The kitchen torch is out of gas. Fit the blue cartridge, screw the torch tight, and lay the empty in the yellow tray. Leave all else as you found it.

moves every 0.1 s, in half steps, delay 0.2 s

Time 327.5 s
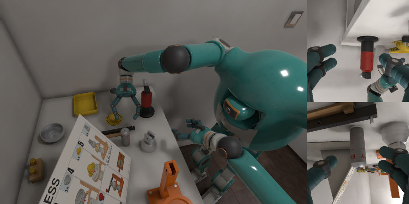C543 R479640377505564423600498505061t500460645i512539646m488539646e523566376 L541641368454550573415501447064t500541646i512460646m488460647e615624268

R501510468499498502500t500505500i500495500m500495500
R501514456501498503500t500501500i500499500m500499500
R501518449501498503500t500507499i500495500m500495500
R501518451t500502500i500498500m500498500
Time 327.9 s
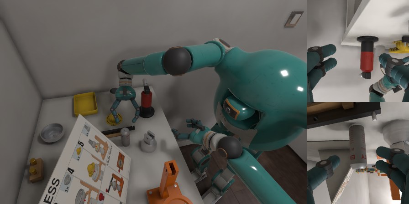C543 R479642370506564424600499507052t500465645i512534646m488534646e525568373 L541641368454550573415501447064t500541646i512460646m488460647e615624268

R501516462t500506499i500495499m500495499
R502514471t500502500i500498500m500497500
R501510479t500510501i500490501m500489501
R501508485t500503500i500498500m500498500
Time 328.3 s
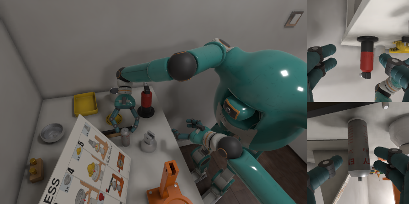C543 R479646362506564424600500508043t500470645i512530646m488530646e528569370 L541641368454550573415501447064t500541646i512460646m488460647e615624268

R500504494t500515496i500488497m500489497
Rt500504500i500495500m500495500
R500500500t500498501i500497501m500501501
Rt500506499i500496500m500494499
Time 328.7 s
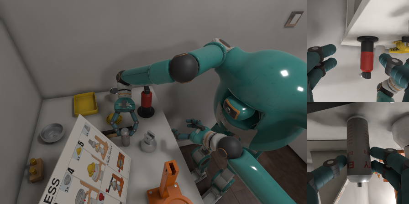C543 R479647359506564424600500508030t500477644i512523645m488525646e529570369 L541641368454550573415501447064t500541646i512460646m488460647e615624268

Rt500520493i500487496m500485495
Rt500529486i500481492m500477491
R500498500t500525488i500482493m500479492
R500492500t500525489i500481494m500478493
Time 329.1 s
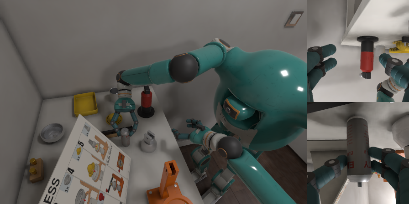C543 R479647359506564424600500508028t500478645i512522646m488524646e529570369 L541641368454550573415501447064t500541646i512460646m488460647e615624268

R500482500t500523490
R497466501501498503500
R494452504504498506500i500482494
R483440511512496515500
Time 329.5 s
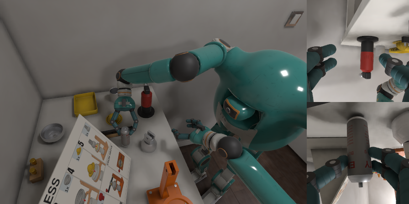C543 R479643360506565424600500508027t500479644i512522646m488524646e530568369 L541641368454550573415501447064t500541646i512460646m488460647e615624268

R473436522521494525500t500522491m500479493
R455440535532490535500i500483494
R445452546542486543500t500521491m500480493
R437472556549482548500e520504486
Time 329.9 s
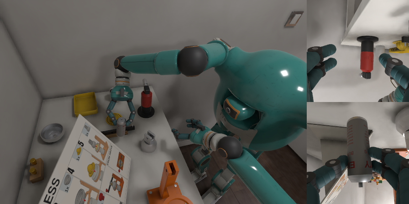C543 R473630364497575434598516514027t500479644i512522646m488524647e535562367 L541641368454550573415501447064t500541646i512460646m488460647e615624268

R434488563551480546500
R430500568553480543500
R432508569557478538500
R435512568560476535500
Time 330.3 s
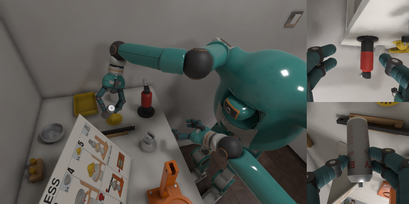C543 R458627378476590464585537538027t500479644i512522646m488524646e538566365 L541641368454550573415501447064t500541646i512460646m488460647e615624268

R437516567563478531500
R441522564564480528500
R441526562565480521500e498568495
R445528557562482516500e491568501
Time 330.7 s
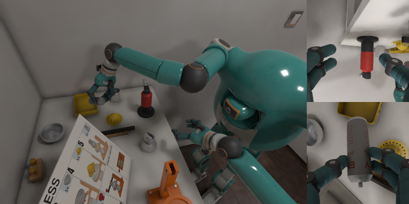C543 R444630393458591501567531567027t500479644i512522646m488524646e537579363 L541641368454550573415501447064t500541646i512460646m488460647e615624268

R449526552557486512500e492568504
R462522539545488510500e494560506
R473514526531492507500t500521492e496540505
R486506514518496504500
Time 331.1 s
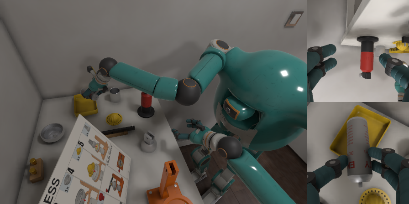C543 R434636405448580530557505582027t500479644i512522646m488524646e534593364 L541641368454550573415501447064t500541646i512460646m488460647e615625268

hold
hold
hold
hold
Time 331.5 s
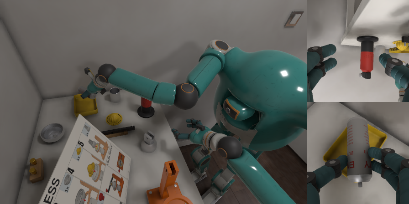C543 R432636407446576536555500583028t500478645i512522646m488524646e534595364 L541641368454550573415500447064t500541646i512460646m488460647e615625268

hold
R492508499500506500500t500520492i500485495m500481494
R484516498500512500500
R470528493500522500500
R460536492500528500500
R456546492500528500500
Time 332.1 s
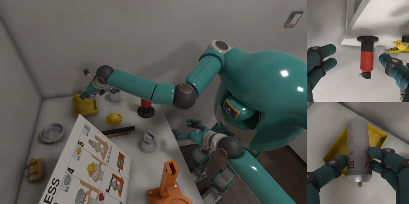C543 R430639406449577539560500580028t500478645i512522646m488524646e530598367 L541641368454550573415501447064t500541646i512460646m488460647e615625268

R462552494500526500500
R474554495499518502500
R484552496499510502500
R492542497
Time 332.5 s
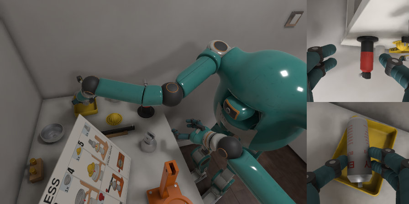C543 R422649405458577548575499566028t500478645i512522646m488524646e520604377 L541641368454550573415501447064t500541646i512460646m488460647e615625268

R498530499t500515495i500488497m500486496
R501516498t500505499i500496499m500495499
R501508498t500499500i500501500m500501500
Rt500498500i500502500m500502500
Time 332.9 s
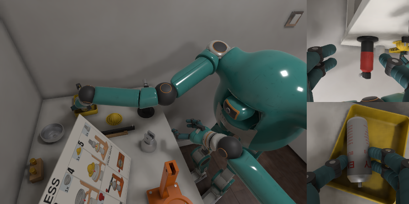C543 R420657405459577549577500564028t500478645i512522646m488524646e519608380 L541641368454550573415501447064t500541646i512460646m488460647e615625268

Rt500497500i500503500m500503500
Rt500497500i500504500m500504500
Rt500494500i500506500m500505500
Rm500503500
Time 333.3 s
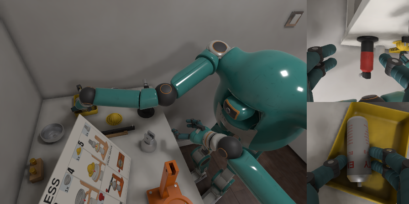C543 R420658405459577549577500564034t500475645i512525646m488527647e519608380 L541641368454550573415501447064t500541646i512460646m488460647e615625268

Rt500496500
R501498498
R504494495
R509482488e509486486
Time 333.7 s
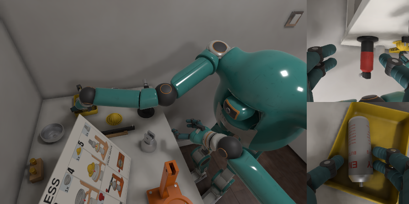C543 R420658405459577549577500564044t500469645i512530646m488530647e519608380 L541641368454550573415501447064t500541646i512460646m488460647e615625268

R516470480e516480478
R525456473e524476470
R532450469503496497500e533476463
R543444475508486490500
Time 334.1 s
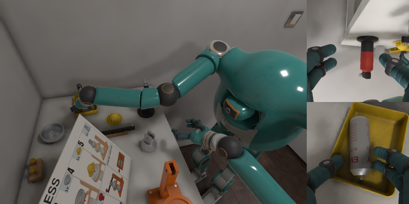C543 R423653401459577549576500564044t500469645i512530646m488530647e522604375 L541641368454550573415501447064t500541646i512460646m488460647e615624268

R550444484515474482500
R556444497520464475500
R555454507523460472500
R542468509519466477500
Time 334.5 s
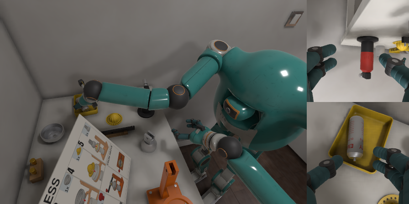C543 R432641397458577549566489574044t500469645i512530646m488530647e532599366 L541641368454550573415501447064t500541646i512460646m488460647e615625268

R525482507512478483500
R511492504507490492500
hold
hold
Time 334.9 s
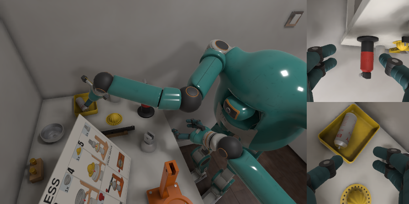C543 R440635399459577549546471584044t500469645i512530646m488530647e538597362 L541641368454550573415501447064t500541646i512460646m488460647e615625268

hold
hold
hold
hold
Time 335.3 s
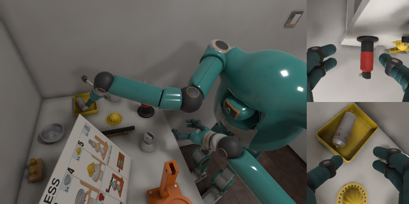C543 R440635399459576549546470584044t500469645i512530646m488530647e538597362 L541641368454550573415501447064t500541646i512460646m488460647e615625268

hold
hold
hold
hold
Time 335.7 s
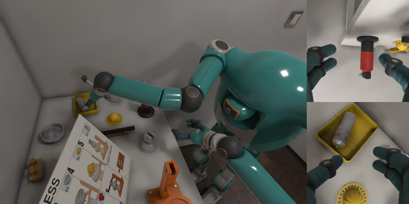C543 R440635399459576550546470584044t500469645i512530646m488530647e538597362 L541641368454550573415501447064t500541646i512460646m488460647e615625268

hold
hold
hold
hold
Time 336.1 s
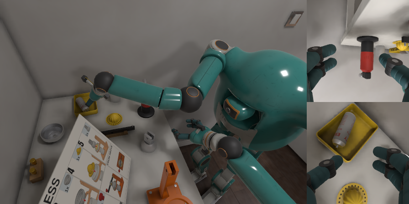C543 R440635399459576550546470584044t500469645i512530646m488530647e538597362 L541641368454550573415501447064t500541646i512460646m488460647e615625268

done
